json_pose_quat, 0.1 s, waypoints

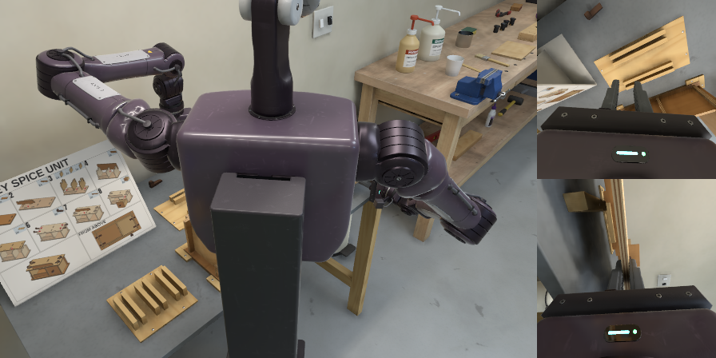R 581 -220 63, 62 78 -1, 1 1 100, 9. L 465 340 209, 0 0 -100, 36 -93 0, 24. Base. Camera -586 -77 901, 79 11 -60, 12 -99 -1
{"right": {"position": [0.581, -0.220, 0.063], "rotation": [0.230, 0.236, 0.672, 0.663], "gripper": 0.009}, "left": {"position": [0.465, 0.340, 0.209], "rotation": [0.001, -0.983, -0.184, 0.000], "gripper": 0.024}, "base": [0.000, 0.000, 0.000]}

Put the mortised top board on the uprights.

{"right": {"position": [0.572, -0.213, 0.119], "rotation": [0.230, 0.231, 0.670, 0.667], "gripper": 0.000}, "left": {"rotation": [-0.001, -0.983, -0.183, 0.002]}}
